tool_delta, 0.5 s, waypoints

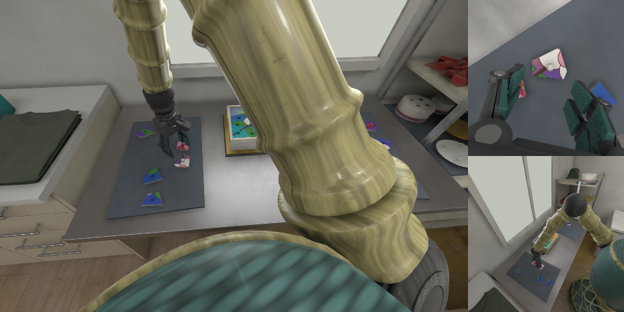R -222 558 518, 0 100 0, -62 0 -79, 67. Base. Head -32 50. Camera 1431, 0 77 64, 100 0 0

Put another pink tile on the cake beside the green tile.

R505502554500500500463
